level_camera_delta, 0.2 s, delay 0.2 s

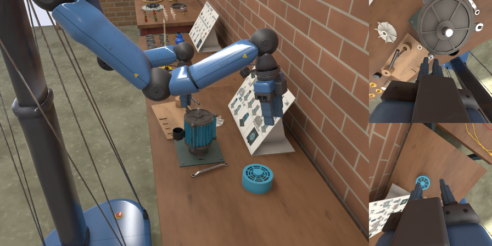R 252 540 848, 20 97 -17, -64 0 -77, 46. L -10 701 1219, 0 100 0, -61 0 -80, 13. Base. Camera 906, -1 55 84, 100 2 0

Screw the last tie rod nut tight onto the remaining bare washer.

R500500500 L473519514500436500510 B500500500
